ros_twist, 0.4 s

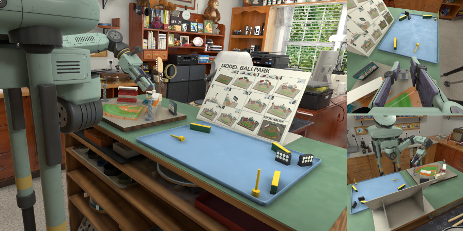R 587 143 175, 20 -72 -66, -96 -27 0, 26. Base. Camera -66 -699 349, 67 69 -27, 73 -68 5

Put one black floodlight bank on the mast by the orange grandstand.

twist: {linear: {x: 0.053, y: -0.238, z: -0.013}, angular: {x: 0.59, y: 0.14, z: -0.18}}
gripper: {position: 0.026}
cmd_vel: {linear: {x: 0.000, y: 0.000}, angular: {z: 0.000}}
